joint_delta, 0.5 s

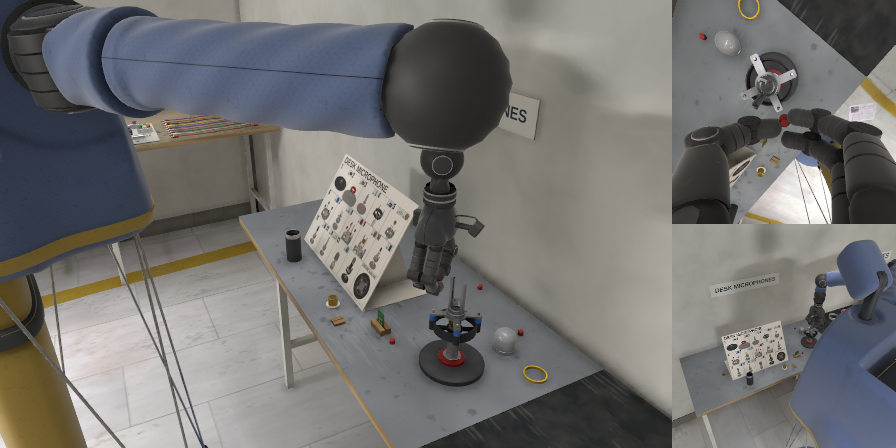R joints 97 69 -114 117 -75 -6 -64, 597 -477 209, -1 -1 -100, -94 -35 1, 2, tips 0 -14 158, 15 13 160, -15 8 158. Torso joints 872. Base. Camera -54 -1106 797, 49 74 -45, 82 -56 -3

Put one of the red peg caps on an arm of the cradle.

R459474480473555477498498t500504498i500495498m500500500
